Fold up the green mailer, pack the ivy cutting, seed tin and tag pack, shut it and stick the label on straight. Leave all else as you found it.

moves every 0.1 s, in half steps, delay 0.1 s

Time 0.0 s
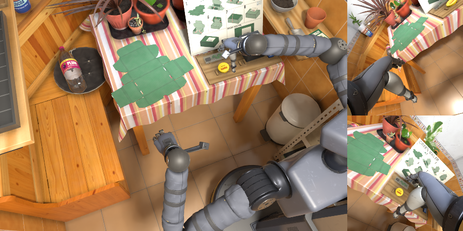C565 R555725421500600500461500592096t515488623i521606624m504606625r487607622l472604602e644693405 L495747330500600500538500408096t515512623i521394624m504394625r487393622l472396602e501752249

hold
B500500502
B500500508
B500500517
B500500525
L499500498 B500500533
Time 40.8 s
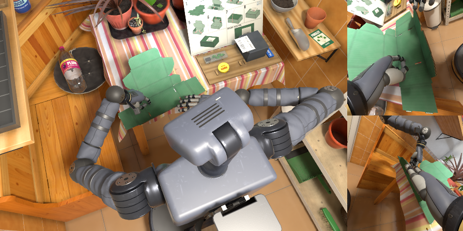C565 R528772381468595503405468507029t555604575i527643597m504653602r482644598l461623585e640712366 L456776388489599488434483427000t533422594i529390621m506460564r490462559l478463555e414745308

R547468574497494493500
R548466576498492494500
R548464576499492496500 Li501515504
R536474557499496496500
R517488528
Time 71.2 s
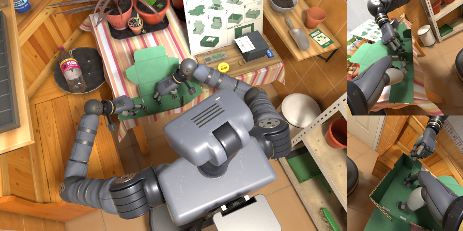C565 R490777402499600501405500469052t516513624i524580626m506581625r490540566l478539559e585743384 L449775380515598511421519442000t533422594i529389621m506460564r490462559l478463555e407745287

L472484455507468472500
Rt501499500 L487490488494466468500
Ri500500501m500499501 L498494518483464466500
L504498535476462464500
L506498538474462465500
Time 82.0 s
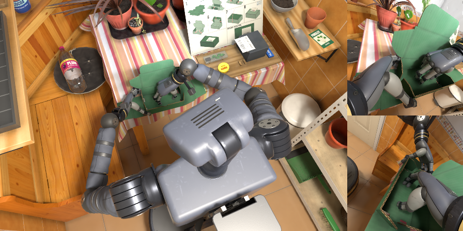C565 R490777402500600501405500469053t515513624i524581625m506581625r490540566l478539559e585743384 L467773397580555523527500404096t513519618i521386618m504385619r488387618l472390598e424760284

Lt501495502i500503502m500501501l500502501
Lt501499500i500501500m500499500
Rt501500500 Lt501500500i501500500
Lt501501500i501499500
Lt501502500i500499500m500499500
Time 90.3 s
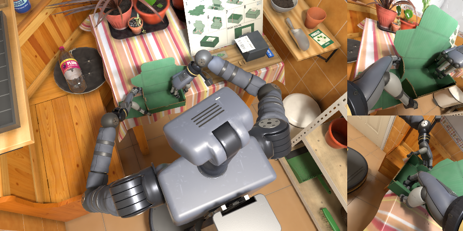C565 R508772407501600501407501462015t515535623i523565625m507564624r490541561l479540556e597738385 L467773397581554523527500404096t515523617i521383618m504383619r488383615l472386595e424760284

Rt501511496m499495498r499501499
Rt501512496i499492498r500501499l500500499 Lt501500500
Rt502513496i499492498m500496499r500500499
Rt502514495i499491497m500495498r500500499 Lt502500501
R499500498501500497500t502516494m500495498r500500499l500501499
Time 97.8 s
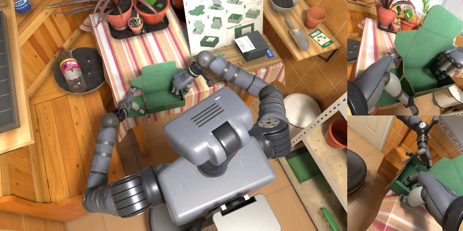C565 R508772406500600500407500464010t515535624i524560626m506560625r490540566l478539559e599738384 L467773397581554523527500404096t515534608i521372609m504372610r487371606l470376585e424760284

Rt500498500i500500499m500495500
Rt500502500i500497499m500499500
Rt501511497i499494498m500498498r500500499l500500499
Rt502519494i498491498m499495497r500500497l501500497
Rt502521492i498489496m499492496
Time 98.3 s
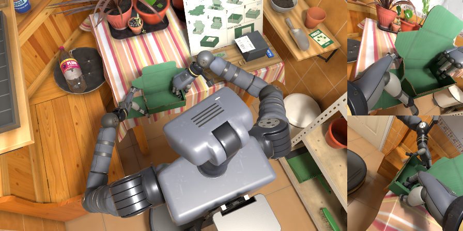C565 R508771406500600500407500464007t515535625i524557625m507556625r490540566l478539559e599738384 L467773397581554523527500404096t515534608i521372609m504372610r487371606l470376585e424760284

Ri498489496r500500497l501501497
Ri498489496m500492496r500500497
Rr500500497l500500498
Rr500500497l500500498
hold
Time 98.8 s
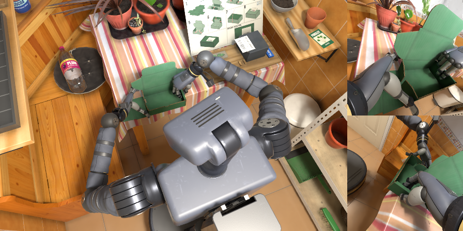C565 R508772406500600500407500464004t515537624i524557626m507556625r490540561l479540555e599738384 L467773397581554523527500404096t515534608i521372609m504372610r487371606l470376585e424760284

Rr500501497l500501498
hold
hold
R496500508500498500500r499501499l500501498 L500502500499496503500
R495500515500494500500 L502504499500490504500
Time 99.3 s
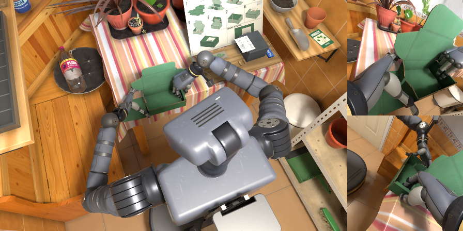C565 R508772406500600500407500464004t515537624i524557626m507556625r491541557l479541552e599738384 L467773397581555523527500404096t515534608i521372609m504372610r487371606l470376585e424760284

R494500517500494500500 L504504499500488504500
R493500515500494500500t502515495i498492497m499494497r500501499 L504504499500490504500
R495500510t501505498i499497499m500498499r501500500 L502502499499494503500
Rt500499500i500501500m500501500l500500501
R500498500500494500500t500498500i500502500m500502500r500499501 L500500500
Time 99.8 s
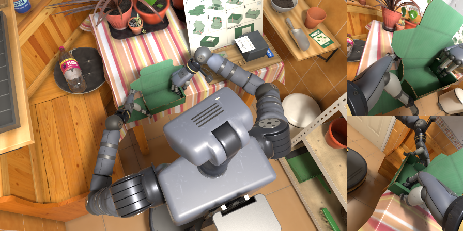C565 R507772410500600500409500459006t515536624i524557626m507557625r491542556l478542551e595738386 L467774397577557529535500406096t515534608i521372609m504372610r487371606l470376585e427762282

R502494499500488500500t500497500i500504500m500503500
R500496500500490500500t500496500i500504500m500504500
Rt500492500i500508500m500508500r500499502l501498502
Rt500494500r500501504l500499503
Rr500500505l501498504
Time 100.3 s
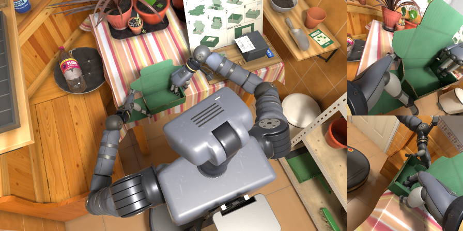C565 R507771410500600500411500454020t515529624i524564626m507564625r490540558l478540553e594737387 L467774397577557529535500406096t515534608i521372609m504372610r487371606l470376585e427762282

Rl501499505
Rm499501500
R500498500t500498500i500501500m499502500r500500502l500500503
R502494499500496500500 L501500497500498500500
R502484499500492500500r500500502 L502500493500496500500
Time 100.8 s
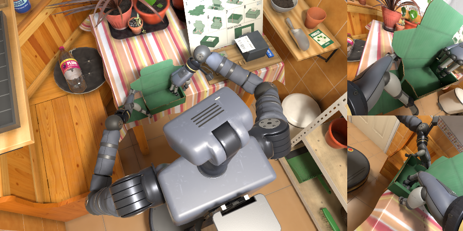C565 R507771410500600500412500453027t515526624i524567626m506568625r490541564l479539559e594737387 L467774397577557529535500406096t515534608i521372609m504372610r487371606l470376585e427762282

R500464500500494500500r500500502 L504498492500494500500
R497448499 L498498490500494500500i500501501r500501501l501501501
R489452493500508500500 L467488476498496505500t500499501m500501501
R478464487500518500500t500503500i500497500m500497500 L440480460502500510500
R458484479t501507499i499496499m500498499 L450488446521506511500
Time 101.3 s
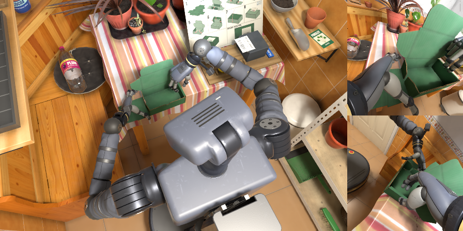C565 R505760409500600500411500454028t515525624i524568626m506568625r490541566l479539559e593734389 L463772393574560532539501408096t515534609i521373610m504372610r487372607l470377586e426762278

R444504476500504500500t500503500i500498500m500498500 L477500438540512511500
R456520480500502500500t501507498i499496499m500497499r500500499l500500499 L491506448539510507500
R475530490500504500500t500498501i500501500m500499501r500499500l500500501 L496506461529508504500
R485538495500506500500i500501500 L499506468525506504500e482474464
R487538494l500500501 L497506469523504504500e520504463
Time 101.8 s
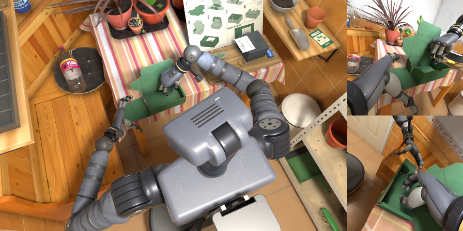C565 R495764405500600500409500459019t515530624i523564625m506565625r490540566l479539560e586736389 L457772380572554543531530410096t515534609i521373610m504373611r487372607l470377586e416752260

R489540493500502500500t500499500 L495508463528506507500
R494546496 L495506453536510506500
R499550498 L494508445541510506500
R502540499 L493510443544510509500
R502530499e507504495 L494508445544510509500
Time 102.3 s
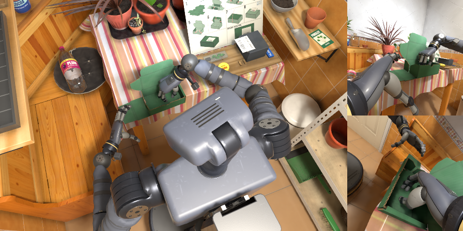C565 R493776404500600499408500461022t515528624i524565625m506565625r490540566l478539560e585741386 L456774368573543553523559422096t515533609i521373610m504373611r487372607l470377586e437762248

R502520499 L497506465530508506500
L500504487511504502500
hold
hold
Rm501501500
hold
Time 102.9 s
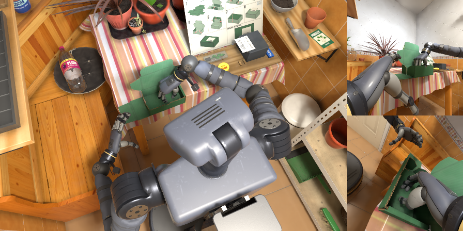C565 R493777404500600500408500461022t515528624i524565625m506565625r490540566l478539560e585740386 L455774361574535558518573433096t515533609i521373610m504373611r487372607l470377586e450766247

hold
Rt499501501i500501501
L500502504
L498502505
R502522499t499501500m499500500
hold
Ri501502500
hold
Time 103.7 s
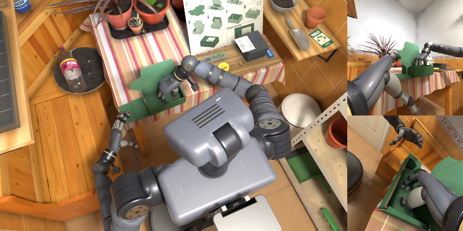C565 R493777404500600500408500461022t515528625i524565625m506566625r490540566l478539560e585740386 L455774362574535557517572433096t515533609i521373610m504373611r487372607l470377586e450766247

Lt500499501i501501501
Lt500495505i501506506m500504503r500512505l500502502
Rt499501500 Lt501489510i502517512m501510509r500547508l501523516
Lt500484511i502516511m502517512r501579482l505563513
Lt500484508i502513507m502513509r502569458l508577482
Ri500502500 Li501508504m501511506r501535458l507554457
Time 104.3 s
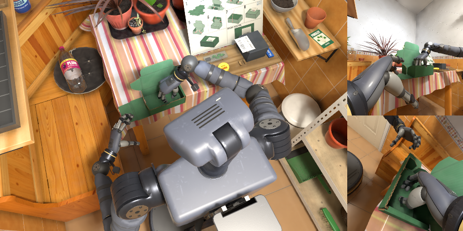C565 R493777404500600500408500461022t515528624i524565625m506566625r490540566l478539560e585740386 L455774362574535557517572433096t515520620i523388622m506386621r489441603l474426604e450766247

Li500504502l503518463
Rt499502500 Lr501501491l501502487
Lt501500500l501500498
Ri500501501 L516518498498492488500t500501500l500500498
L544544492491482471500t499500500r500500498
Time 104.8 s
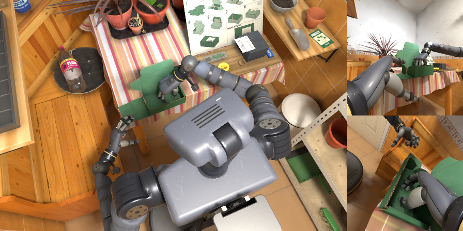C565 R493777404500600501408501461023t515528624i524566625m506566625r490540566l478539560e585740386 L455775362574535558518572433096t516512623i523394624m506393625r490460568l479461563e450766247

Ri500501501 L556558490488476462500t499500500l500500498e594504477
L551556494488474462500e582498480
Ri500501500 L538552499487476466500e571498490
L524544502489480470500
L517540504491482471500
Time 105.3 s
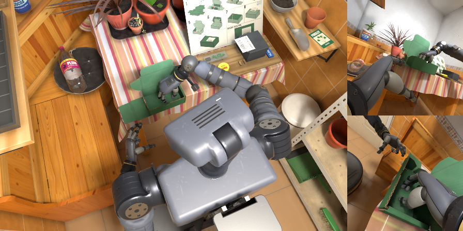C565 R493777404500600500408500461023t515528625i524566626m506566625r490540566l478539560e585740386 L468788360568518571554553435096t515513623i523394624m506393625r490460566l479461560e471767243

L515538507492482473500
L508528521492484478500
L492512541493488481500
L484500549496494489500
L484494542
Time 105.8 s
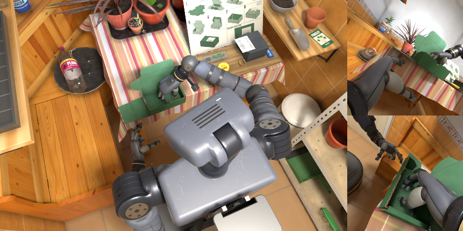C565 R493777404500600500408500461023t515528625i524566625m506566625r490540566l478539560e585740386 L469794366560508579573535441096t515513623i523394624m506393625r490460566l479461560e484767248

Ri500500501 L489488528
Rt500502499 L494476513e487500494
L495472504500502504500e482498485
R503522501i500501500 L491476499502506512500t500497501i500501500m500501500e472500487
Ri500501500 L487478500506514521500t500494502i500502501m500502500l500500499e454502496
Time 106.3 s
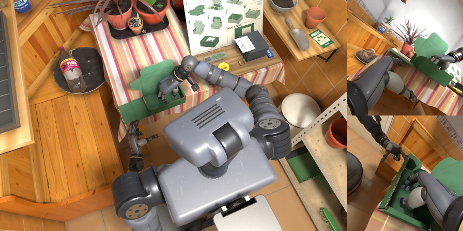C565 R493777404499600500408499461023t515527624i523564626m506566625r490540566l478539560e585741386 L467789371561510579571536440096t515513623i523395624m506393625r490460566l479461560e480769250

L483478506510522533500t500497501m500501500e434504506
Rt500504500 L483478511515528539500t500497501e420506515
Rt500502500 L482478515515530546500t500492502i501502501m500504501r500500499e411504525
Rt501506499i500497499m500498499r500501499l501500498 L482478520517534551500t500483503i501506502m500509501r500500497l501500498
Rt501510498i499495499m500495499r500500497l501500497 L481478522519538555500t501473503i501511503m500514501l501499497
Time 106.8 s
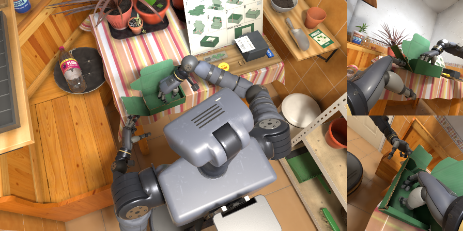C565 R493777404500600500408500461023t515527624i524565625m506565625r490540566l478539560e585741386 L463783372572525565538564433090t515504625i522401626m506397626r490460565l478461559e461770252

Rt501509498m500496499 L483478528518540559500t501479501m500510500r500500497
Rr500500497l501500497 L485478533519540561500t501480498i501510501m500509499r500500497l501500497
Rt500506499i501500500r500500497 L487476539518540559500t500493497i501504499m500504499r500500497l500500498
Rt500504499i500501500m500501500l500500498 L489476540517538558500t500491497i501502499m500506500
Rt500503500i500502500m500502501r499501498l500501498 L482462539516536554500t500498499i501498499m500504500
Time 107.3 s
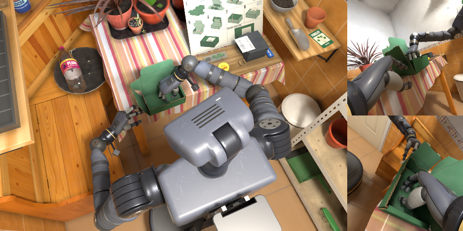C565 R493777404500600500408500461017t516529624i523561625m506561624r491540561l480539556e585740386 L458778379569556545472579445044t516474625i522418629m506412625r490460561l479460555e435766269

Rt500502500l500501499 L470442535514532548500t500505500i501499498m500504500r500500502l501500502e422454570
Rm500502501r499501500l500501500 L473438531511532530500t499519500i501492498m500498500r500500504l500501504e439456570
Rt500501500r500501502l500500501 L489448528507534508500t499516500i501500498m501500500r500500504
Rr500500502l500500502 L511466528506528493500t499513500i500498499m501498500r500499503
Rt500502500 L528482528507518485500t500506499r500500502l500500502
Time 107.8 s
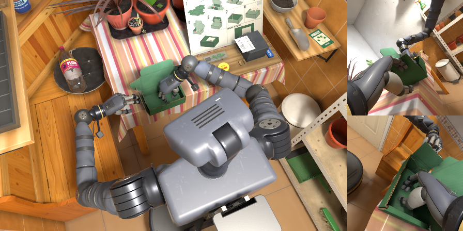C565 R493777404500600501408501461019t516529624i523562624m506563625r490541561l479540555e585740386 L454764387564570532437571469057t515488625i524416626m506416626r490460564l478461558e419756289

Rt500504500m501500500 L539494524506508487500
Rt500506499i500499500r500501498l500500498 L543502522t500500499i500499500m500501500
L544510522496500506500t500496500i500501499m499502499l501500500
Rr500501497 L542516521490500519500t501488500i500504499m499506499r500499498l501499498
Rt500505500i500500501m499500500l501500499 L534518517485500533500t501480498i500509499m500509499r500500497l501500497
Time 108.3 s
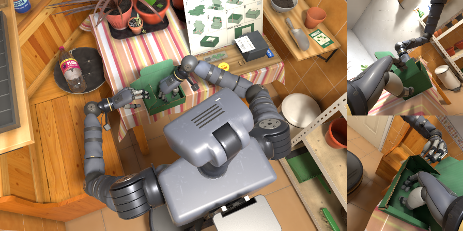C565 R493777404500600501408501461019t516529624i523562624m507563625r490541560l478540554e585740386 L465764393568568529438574474056t515489624i523418625m506418624r490460566l479461560e424758299

Rt500504500i500501500r500500499 L522518513480498548500t502472495i499514499m500513498r500500497l501500497
Rt500503500m500501500r500500501 L512514510478500551500t501481496i499512499r500500497l501500497
Rl500500501 L509510507480504548500t499507502i501498501m500498502r500500503l500500502
Rt499500500i501503501m500502501r500499504l500499504 L509510507482504543500t499504501i501497501m500496502r500500503
Ri501502501m500502501l500499503 L507510508484504538500t499500500i501498500m500497501r500499500l500499500
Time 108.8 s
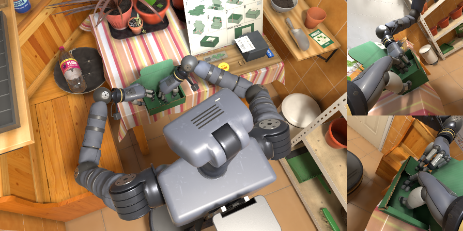C565 R493777404501600501408501461020t515528624i523563625m506564625r490542560l479540554e585740386 L468768394532594514413535465034t516475624i523427625m506426625r490460564l479461558e417749306

R502520499 L502508506487506533500m500502499r500500497l500499498
Rt499499501r500500502l500500502 L497506503487506528500t500495500i500503500m500504500r500500497
Ri500502501r500500502 L494506502490508525500t500496500
Ri500503501m500502501r500500502 L497504503491510522500i500504500
Rr500500502l501500501 L498508501493508520500t500497499i499505499m500504499
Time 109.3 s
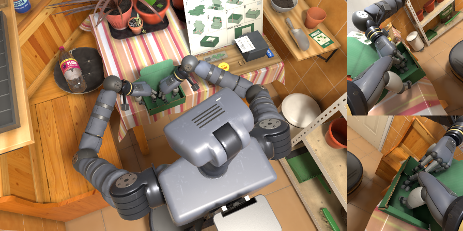C565 R493777404500600500408500461020t515529624i523564625m506565625r490541565l478539559e585740386 L468769395505600502405505469030t516472624i524427625m506426625r490460562l479460556e416742317

Rm500502500 L497512499495504515500m500504499
Ri501503500 L495514498498502511500
L495514498497502510500t500499500i500503500r500500501
Ri501503500 L497512497496502508500
Rt499498501i500502501m500499500 Lt500499500i500502500m500501500
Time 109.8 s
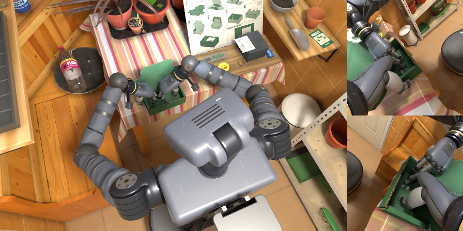C565 R493777404500600500408500461022t515529624i524566625m506566625r490541566l479539559e585740386 L467771394493600498404492472024t516469623i523430625m506431624r491460562l479460556e417739321

Li500503500
Rt498498501
hold
hold
Rt499498500
Rt499497500i500501500
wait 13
Rt499499501
hold
hold
Rt499498501
hold
hold
hold
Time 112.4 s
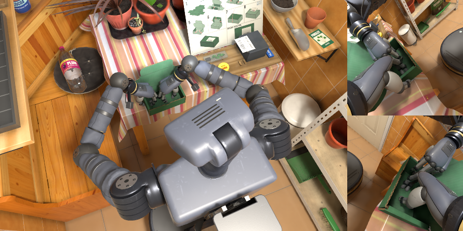C565 R493777404500600500408500461022t515529625i523566625m506565625r490541566l479539559e585740386 L467771394492600498404491472022t516468623i523431625m506431624r491460563l479460556e417739321

Ri499500500
hold
hold
hold
hold
Rt499497500i501500500
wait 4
Rt498498501
hold
Ri501500501
Rt498498501
Ri500500501
hold
Ri500501500
Rt498499500
hold
hold
Ri500501500
hold
L496506501501500497500
L496506501502500493500
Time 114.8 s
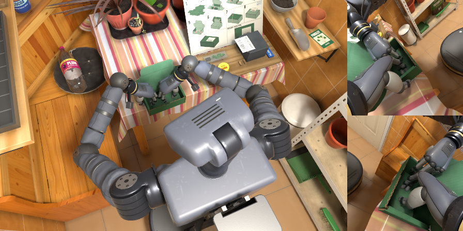C565 R493777404500600500408500461022t515528624i524565625m506565625r490541566l479539559e585741386 L467771394492600498404491472022t516468623i523431625m506431624r491460563l479460556e417739321

L496504500502500489500
L496504500502500489500t500499500i500503500m500501500
L496504501502500493500
Lt500499500
Lt500498500i500504499m500502500
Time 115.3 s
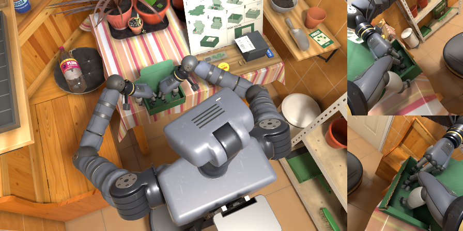C565 R493777404500600500408500461022t515528624i524565625m506565625r490541566l479539559e585741386 L467772393499600500404499472021t516468623i523431625m506432624r491460563l479460556e417741318

Lt500497500i500505499r499499499
Lt500496499i500505499m500503499l500500499
Lt500495499i500506499m500503499
L498504501497500503500t500494499i500507499m500504499r500500499
L501504502496502512500t500493498m500504499
Ri501501500 L501504502494502519500t500492498i499509499m500505499r500500499l500500499
Rt498499501 L501504502494500519500t500490497i499509498m500505499
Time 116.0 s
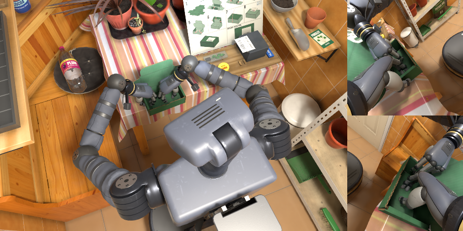C565 R493777404500600500408500461022t515528624i524565625m506565625r490541566l479539559e585740386 L467772393495600499404495472017t516465623i523433625m506434624r490459561l478460556e417740320

L498506501496500508500t501489496m500506498r500499499
L494506500501500491500t501487495r500499499l501499499
L491506499506500481500t501485495i499508498r500499499
R500522500i499499500 L491506499506500476500t501485494i499509497m499506498r500500499
Rt498498500 L494504500504500482500t501484494i499510497m499507498r500500499l500500499
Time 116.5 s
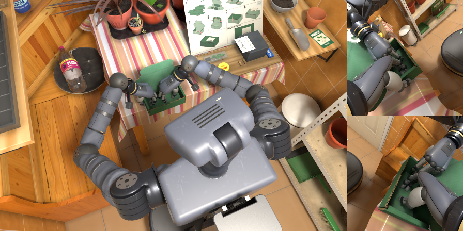C565 R493777404500600500408500461022t515529625i525566625m506565625r490541566l479539559e585740386 L467772393495600499404495472016t516465623i523434625m507434624r490458560l479459554e417740320

Li499512497m499508497r500500498
Lt502484494i499514497m500509497l500500499
Lt502483493i499514496m500510496
Lt502481492i499515495m500510496r500499499
L499504503498502507500
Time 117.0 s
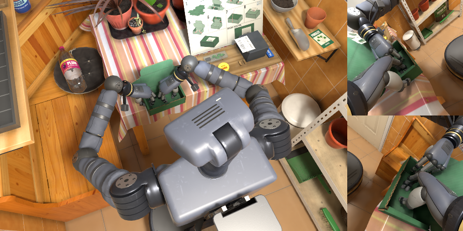C565 R493777404500600500408500461023t515528624i524565625m506565625r490541566l479539559e585740386 L467772393503600501404503472015t516464623i523433626m506435624r490458558l478459553e416741317

L501502502496502517500t502479491i498515495m500511496l500499499
L501502504493500522500
L501502504492500524500t502476490i498516495m499512496r500500499
Rt499500500 L498502501496500512500
Ri500501500 L494504500502500493500t502474488l500500499
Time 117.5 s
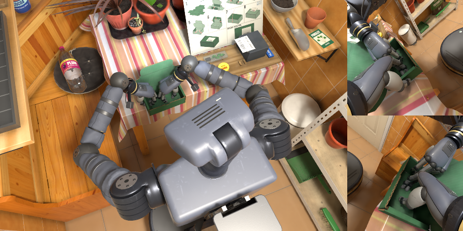C565 R493777404500600500408500461023t515528624i524565625m506565625r490541566l479539559e585740386 L467771394489599497405489472015t516465623i523435625m506435624r490457557l478458552e417739322

L492504501504500482500
L492502501505500479500e489508476
L494502500504500483500
Lt503474488i498516495m500511495r500499499
Rt499501501
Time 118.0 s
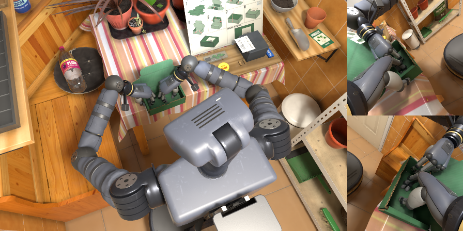C565 R493777404500600500408500461023t515527624i524565625m506565625r490541566l479539559e585741386 L466772393502600501404502472010t516463622i523436625m506438624r490457557l478458551e416741317

hold
R504520500 L504498505
Rt498501500 Lt504477490i499512496m500507498
Ri500499500 L504504505t503481492i499510497m500505499
L504512505501502502500t503483493i499509497m500504499
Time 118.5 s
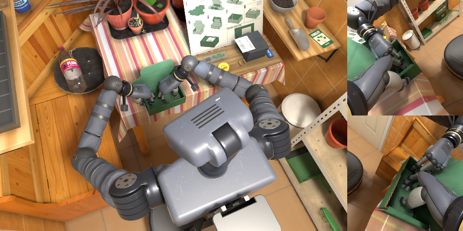C565 R493777404501600501408501461022t515528625i524566625m506565625r490541566l479539559e585740386 L466772393503600501404503472004t516460622i523440624m506442623r490457556l478458551e416741317

L506520504499502503500t502485494i499508497m499503499
Rt499501500 L506528504497500503500t502486495i499507498m499502500
L504534505497500503500t502487496
R503522503498500501500 L503536503t501487496i499506499m500501500
Rt500501500 L503536503t500488495m500503498
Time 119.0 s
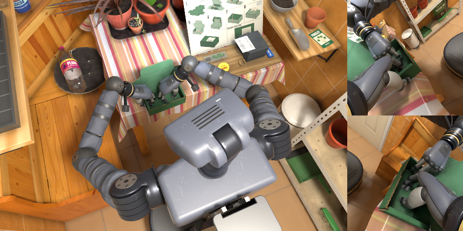C565 R493777403500600501408501461022t514528624i524565625m506565625r490541566l479539559e585740386 L466774393501600501404501472005t517461623i523441624m506442623r490456555l478458551e416741318

L503544501496500501500t500487495i500505498
R501522504 L501548502t500487495m500502499
Rt501501500 L500554500
L500554500i499503499
R500522504 L497554499t499486495r499500503
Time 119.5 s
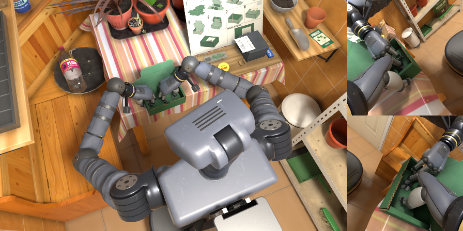C565 R493777403500600501408500461022t513529624i523565625m506565625r490541566l479539559e585741386 L467775394499600504404500473005t518464623i523443623m506444622r490457552l478458551e417742317

Rt502500500
Lm500499500
Rt503500501i501500501
Ri501501501
hold
R501514504t503501500 L497544499
R500504504 L497530499
R500480504i500501500 L497516499
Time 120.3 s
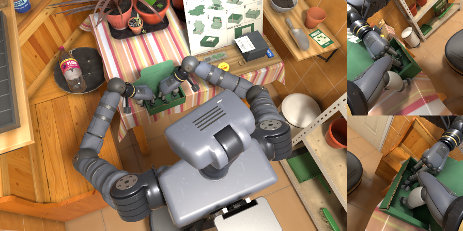C565 R493777403500600501408500461021t514529625i524565626m506565625r490541566l479539559e585741386 L467775394498600504404500473006t518464623i523444623m506444622r490457552l477458551e417742317

R500448504t502500500 L497502499
R504426500t500499500 L499492498t499487496
R513418495t499499500 L500488500i500506498m500502500
R537430503499502503500t498499500 L497488510
R568456517498502505500 L491494527499502498500t499488496i499507498m500504499
